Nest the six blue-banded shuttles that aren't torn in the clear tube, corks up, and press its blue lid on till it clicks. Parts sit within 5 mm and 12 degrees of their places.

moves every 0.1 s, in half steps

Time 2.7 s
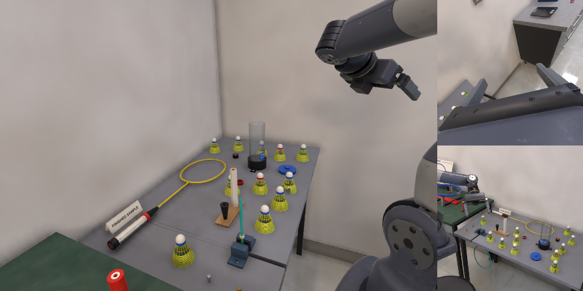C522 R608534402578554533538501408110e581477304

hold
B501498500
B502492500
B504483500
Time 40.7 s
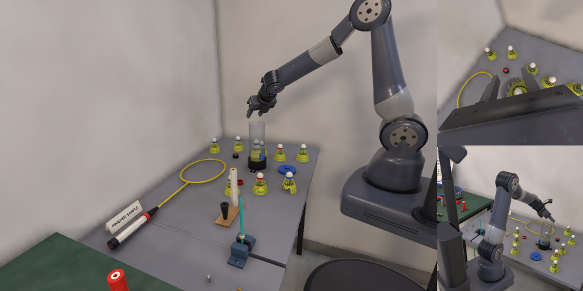C522 R537574519477571567595499533051e609483443

R470526593496512500500
R469534589496512500500
R470538587498512499500
R471542585498510499500
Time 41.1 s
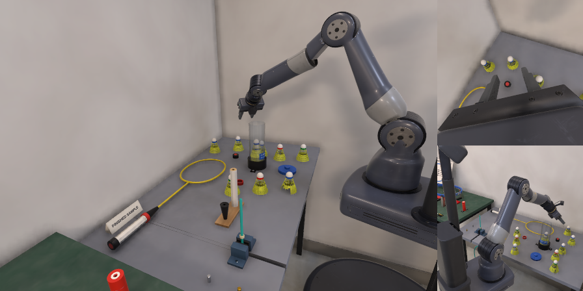C522 R530581539485574566597500523051e596493457

R474548582497510501500
R479560575496512500500
R480570565496514499500
R488572551498512499500
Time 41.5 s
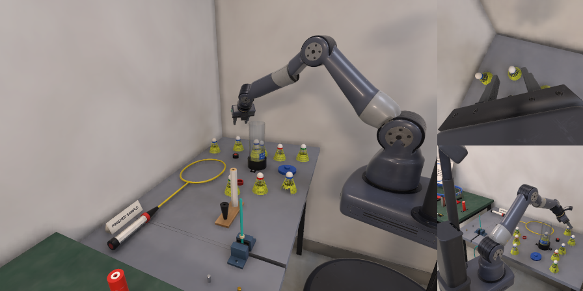C522 R524594556491576564599499514051e586509470

R493570536498510499500
R498554523499508502500
R500538513499506502500
R502520505
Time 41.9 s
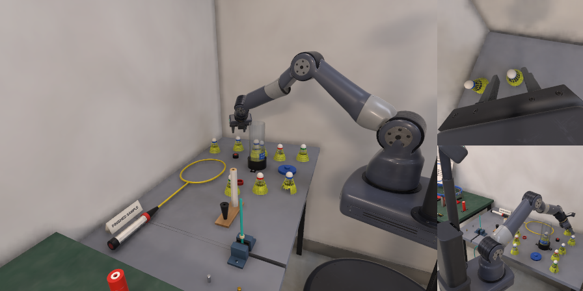C522 R523607562495577564600500508051e581519476

hold
hold
hold
hold
R499518508500500500496
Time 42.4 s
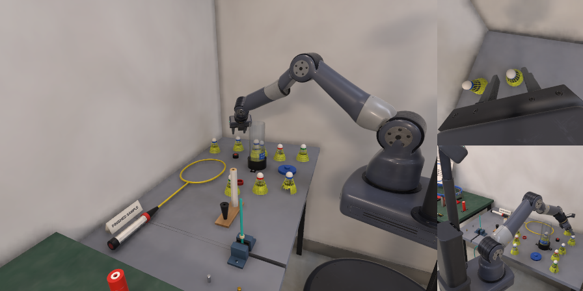C522 R523608562495577564600500508051e581520476

R496536516500500500492
R498542518
R498536516500498500495
R500528513
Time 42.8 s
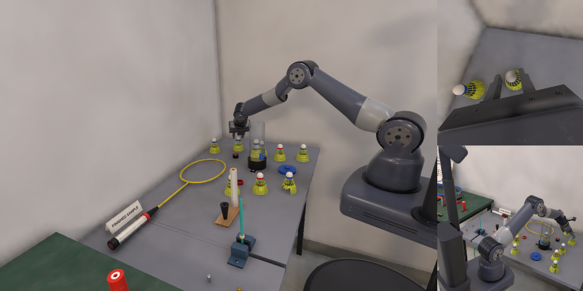C522 R522616566495577563600499508038e579527480

R500520511500500500500
R502510505
R502502501
hold
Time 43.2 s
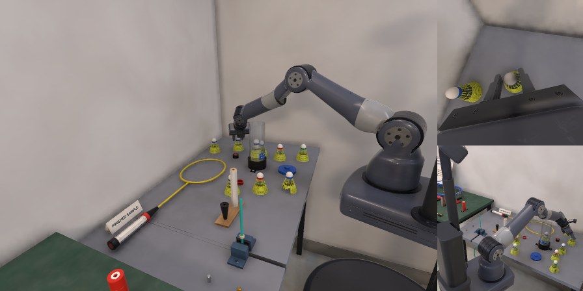C522 R522620567495577563600499508038e578530481

R500498500500500500483
hold
R503498499
hold
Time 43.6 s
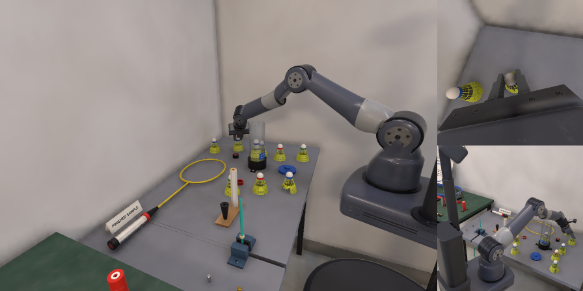C522 R522620567495577563600499508025e578530481

hold
R502498501500500500494
hold
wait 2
R501466496500496500500
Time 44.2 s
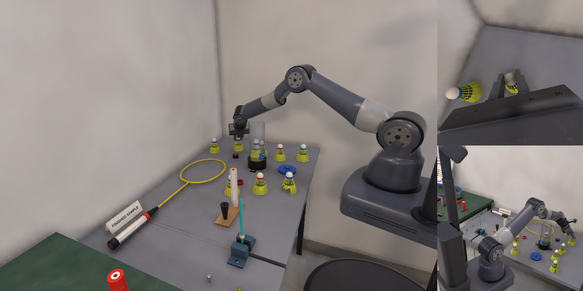C522 R522619567495577563600499509025e578530481

R502430490500492500500
R504406482500490500500
R509400476500490500500
R511394466500490500500
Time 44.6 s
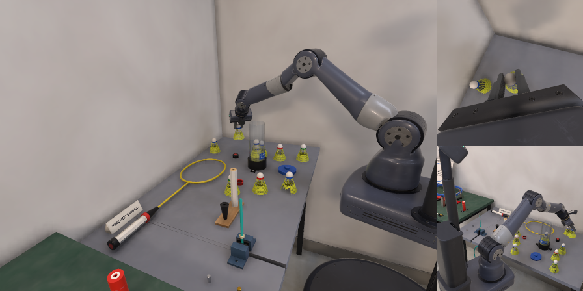C522 R523598563490577563599499516025e583516476

R513398458500490500500
R515402454500490500500
R516404451498490499500
R518408445498490499500
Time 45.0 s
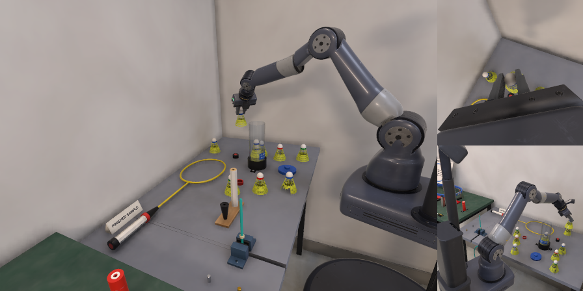C522 R526577552485577562597499524025e592501466

R521412437500490500500
R524420428500490500500
R526432422500490500500
R528442412500488500500
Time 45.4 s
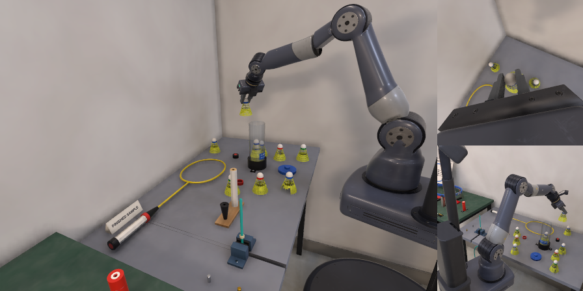C522 R531560536480577561595499532025e604488453

R530456407498488499500
R531472403498490499500
R533486404498490499500
R526506424498492499500
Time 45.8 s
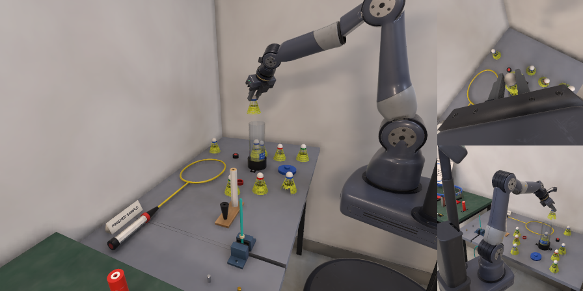C522 R538555515475577559592499540025e617480439

R517522449500494500500
R508528477
R505524493
R500514500498500499500
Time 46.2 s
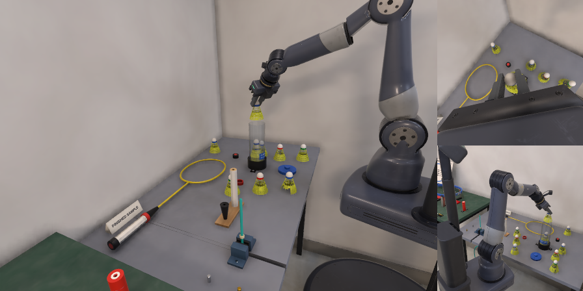C522 R539560510474577558591499542025e620479436

hold
R502500501
hold
R502502501
R504514500
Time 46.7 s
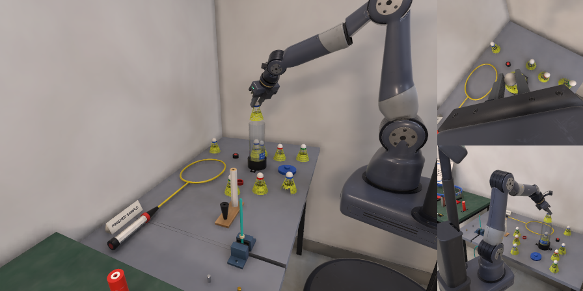C522 R539561510474577558591499542025e619479436

R504528500
R502540501
R502550501
R503556499
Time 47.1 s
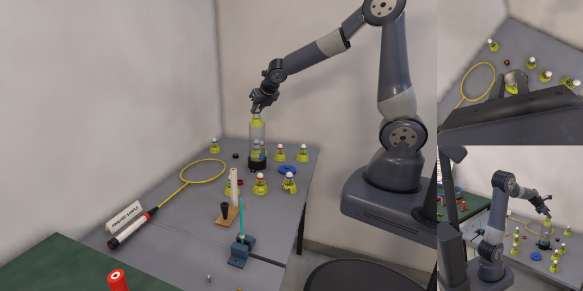C522 R539569510474577558591499541025e616480438

R503558499
R502548501
R502534501500500500510
R501516498
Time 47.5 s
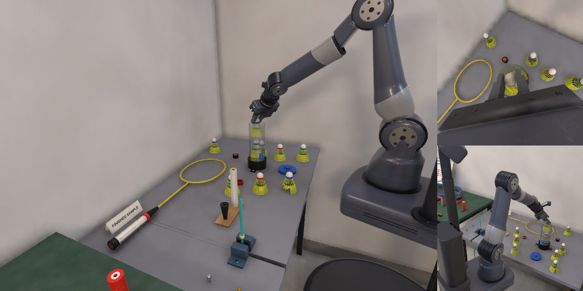C522 R539580510474577558591499541028e611482442

R501504498
hold
hold
hold
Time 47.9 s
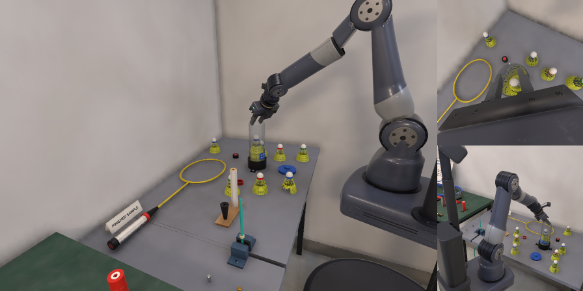C522 R539580510474577558591499541035e611482442

R493478508501498503500
R478460520501494503515
R456476545502494501500
R435506568502494501500
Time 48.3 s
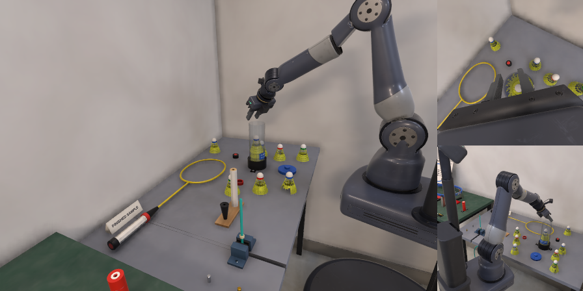C522 R534575515472577558590500544035e609483444

R425522577
R425526577500496500500
R427530576502496501500
R427532576
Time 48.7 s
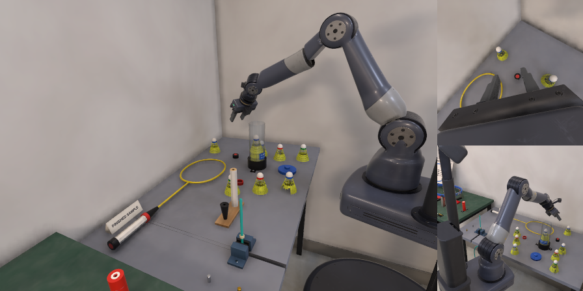C522 R517582532470577557588499547050e594494456

R430534574501496503500
R433540573501494503500
R436550570
R440558565504496501500
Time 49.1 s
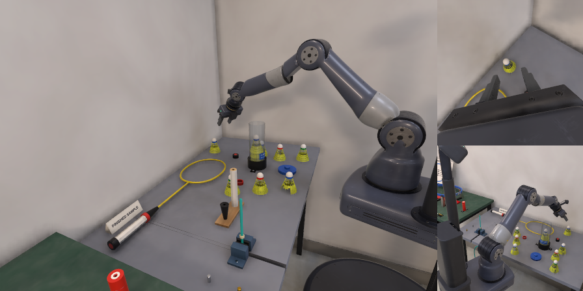C522 R501591548468576556587500549050e582511469

R447566557504494501500
R459568547501494503500
R474558531501496503500
R487544517
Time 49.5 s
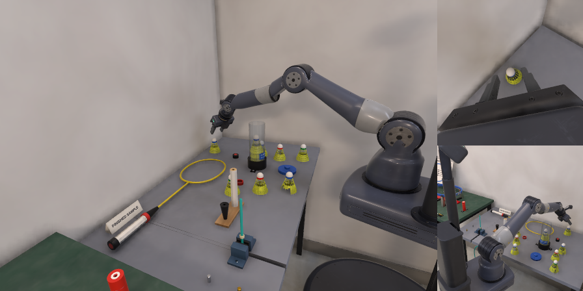C522 R492606559466576556585500552050e574530477

R495520507502498501500
R499506502502498501500
hold
hold
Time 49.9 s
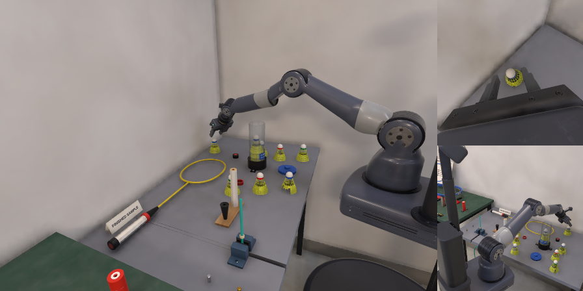C522 R491609560465575556585499553050e573533478

R495516507499500502497
R488534515499500502493
R487540517
R490534516500500500495
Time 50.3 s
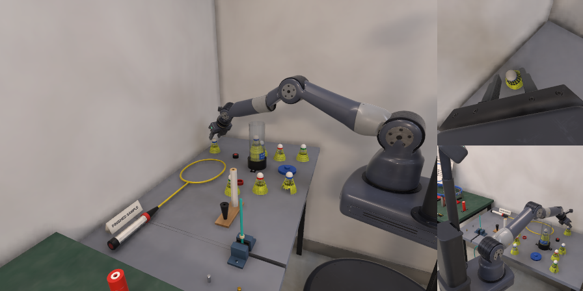C522 R488615562465575556585500553043e571541480

R493526512
R497520508
R499512504
hold
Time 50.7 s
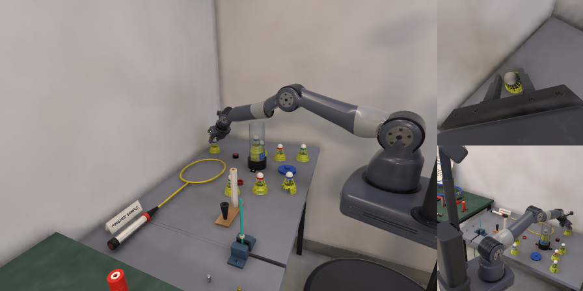C522 R487620564465575556585500553038e570547481

R503498499
R503498499500500500482
hold
hold
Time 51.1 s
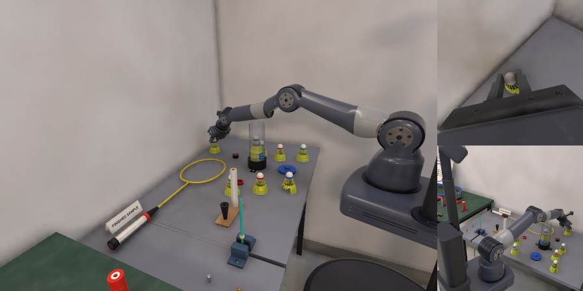C522 R487620564465575556585500553026e570547481

hold
hold
R503498499500500500494
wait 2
R506466496
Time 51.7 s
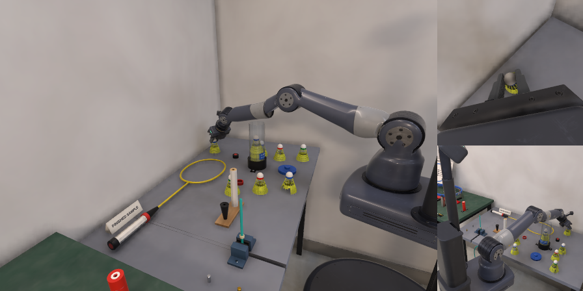C522 R487619564465575556585500553025e570547481

R510434491500502500500
R520412482500504500500
R530406471500506500500
R539408463500506500500
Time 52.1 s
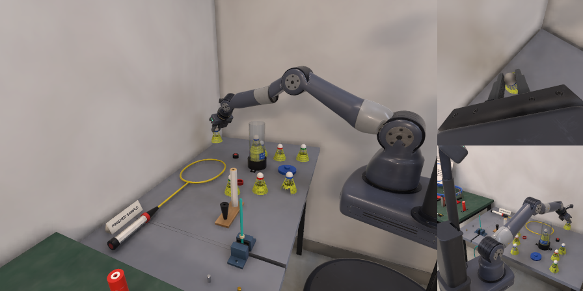C522 R492600559467575557586500551025e574531477

R544414456
R548420451500502500500
R549422448500504500500
R552424445498504499500
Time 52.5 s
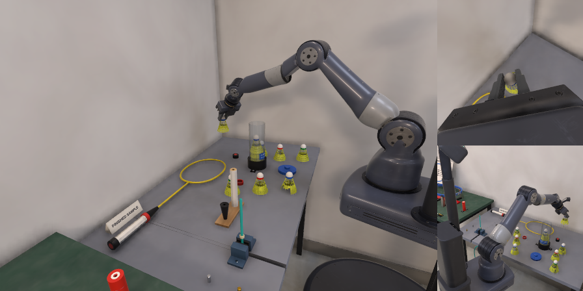C522 R502583549468575558587500548025e583510468

R556428442498504499500
R560430441
R561434439501504498500
R561440437
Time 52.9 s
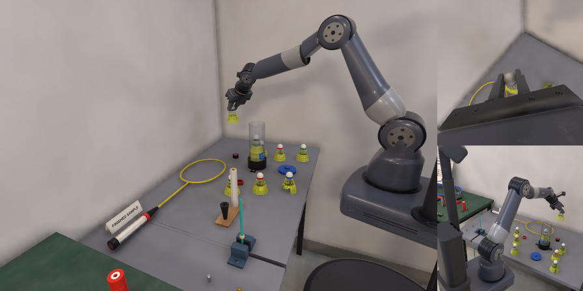C522 R515568535469575559589500546025e595494456

R562444435498504499500
R567448433498504499500
R568456431498504499500
R569464429500506500500
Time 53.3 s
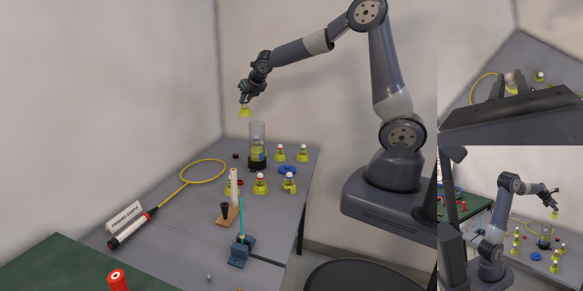C522 R529557521471575560590500544025e610483444

R566476431
R551498448498504499500
R531518469
R514526486
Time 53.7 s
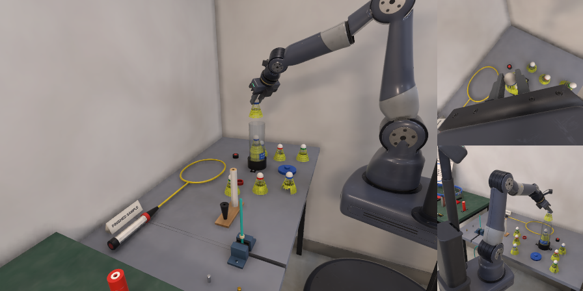C522 R539558511473575560591500541025e621479436

R504522495
R502512501
R502504501
hold
hold
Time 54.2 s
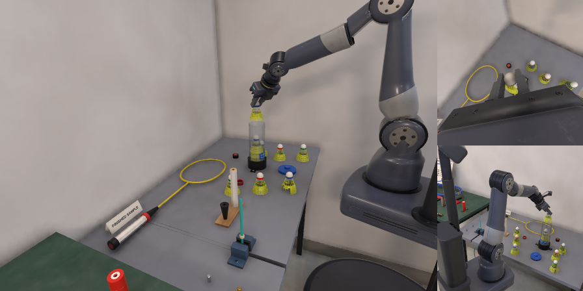C522 R539561511473575560591500541025e620479436

R503514499
R504530500
R504540500
R503548499
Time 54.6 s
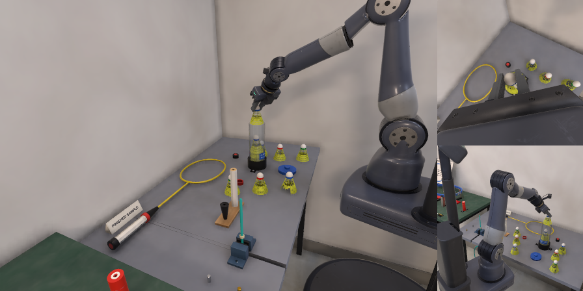C522 R540566510473575560591500541025e618479437

R500554500
R502558501
R502546501
R502534501500500500510
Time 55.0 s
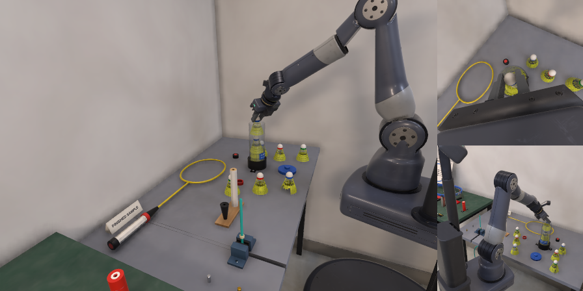C522 R540578510473575560591500541025e613482441

R503518499500500500509
hold
hold
hold
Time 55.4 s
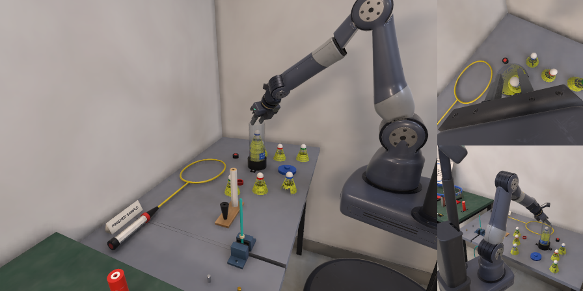C522 R540580510473575560591500541034e611482441

hold
hold
R500468500
R503438499502498501516
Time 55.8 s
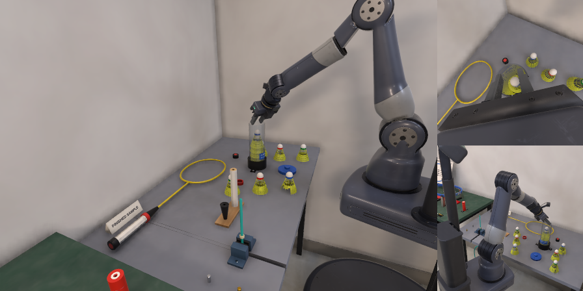C522 R540578510473575560591500541034e613481440

R512432485507490505500
R524442475514484507500
R543456488519478507500
R562476510521476506500
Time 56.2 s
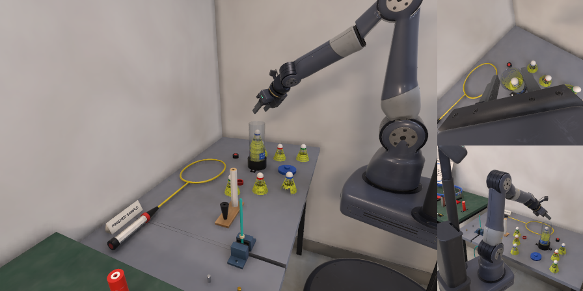C522 R545565507463568563586499552050e626478433

R572508535517478500500
R575540551510480495500
R566562558503484492500
R557578559497486490500
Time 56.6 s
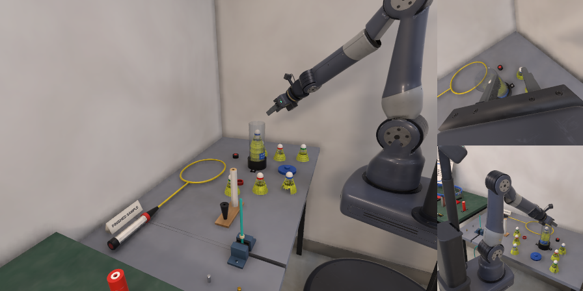C522 R560572517454564562576493564050e629477435

R541586558491484490500
R529594555488480491500
R506592553488476493500
R489590553486474497500
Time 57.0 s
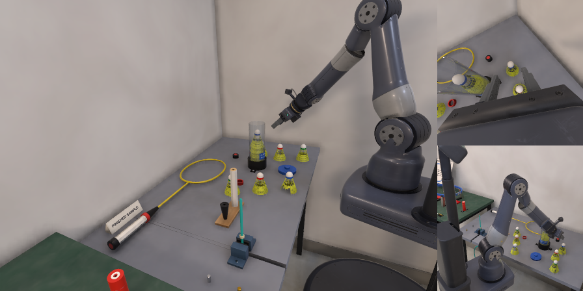C522 R566592529449571549565495576050e621484456

R469578548489474500500
R458564544493474502500
R458542534497480501500
R467522520502488501500
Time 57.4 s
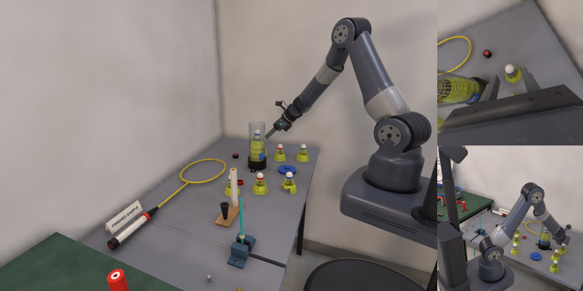C522 R558607539441574534550500587050e614495474

R482506508502494501500
R495500502
hold
hold
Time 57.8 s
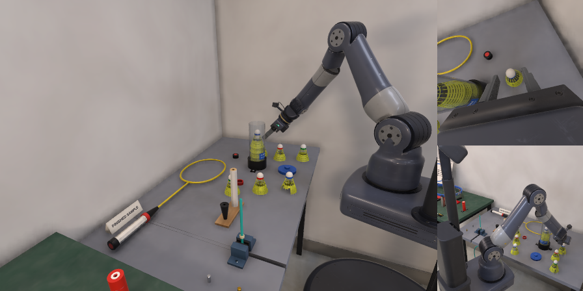C522 R555608540440573533548500588050e613497476

R490516503499500502497
R478534507499500502493
R478538509
R482532508501500503495
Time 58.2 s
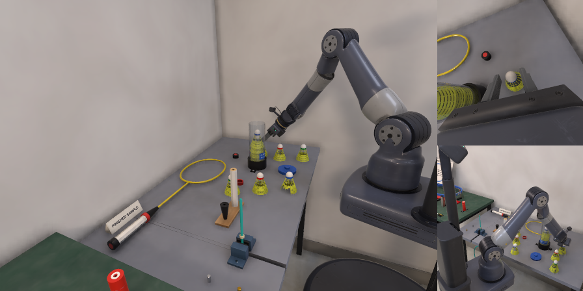C522 R551615541440573532548501588039e610501480

R487526506
R490520503500500500500
R496510500
hold
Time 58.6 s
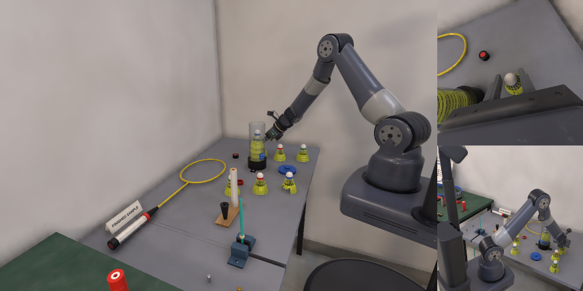C522 R549619542439573532548501588038e607505483

hold
R500498500500500500482
hold
hold
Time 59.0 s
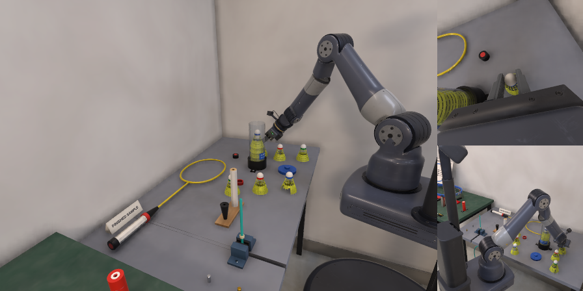C522 R549619542439573532547501588025e607505483

hold
hold
hold
R501466496500498500495
R501430496500494500500
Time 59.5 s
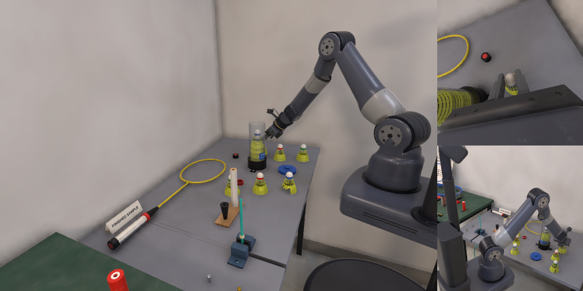C522 R549614542439573532546501589025e608504482

R500406494500492500500
R499396491500494500500
R497390486500494500500
R497390486500492500500
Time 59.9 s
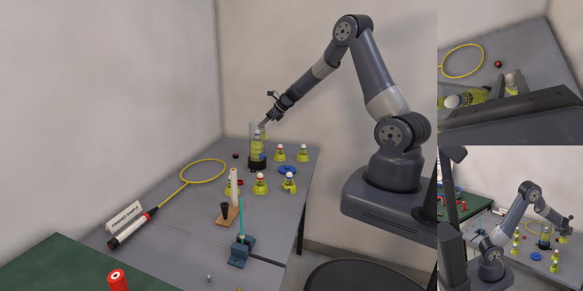C522 R548591540437573528542500591024e614492470

R495392483500492500500
R494392481500492500500
R493394474500492500500
R490398462500492500500
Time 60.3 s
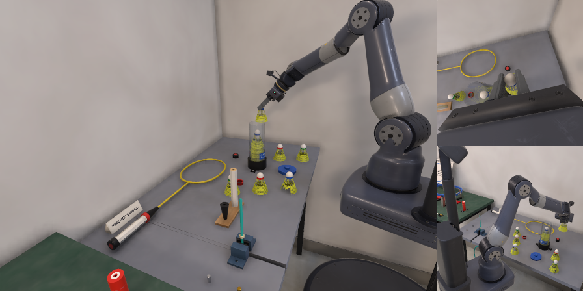C522 R547568535436573525536500593024e620485458

R482412444499492502500
R474426425499490502500
R469452410500490500500
R471478406498490499500
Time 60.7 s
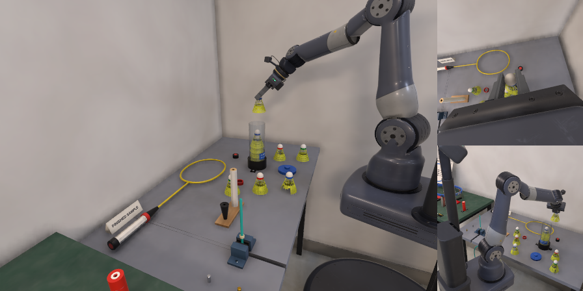C522 R541554518434573521530500595025e625479444

R476508425
R484526451499496502500
R492530476
R498524493500498500500
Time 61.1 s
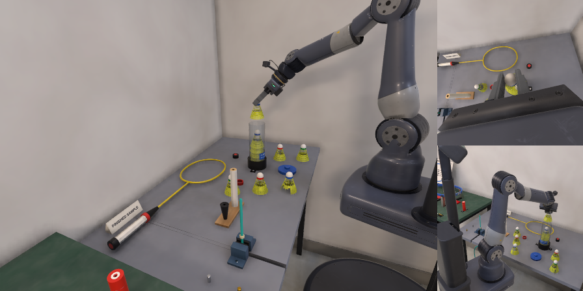C522 R538559509433572518527501596025e626479440

R502514501
hold
hold
hold
R501514498
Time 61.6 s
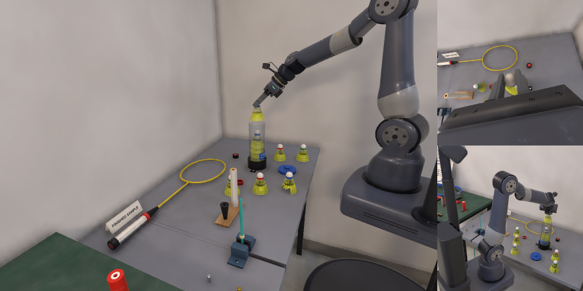C522 R538560509434572518527501596024e625479441

R499530497
R500542500
R502548501
R502554501
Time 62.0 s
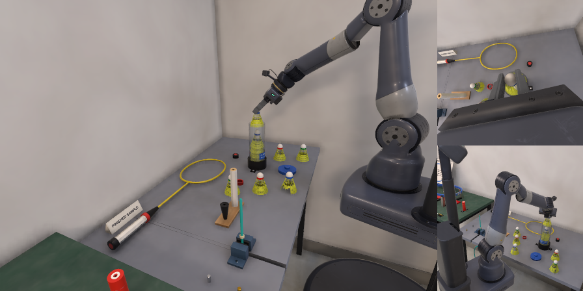C522 R538569509434572518527501596025e622480444

R501556498
R501548498
R502534501500500500510
R502518501
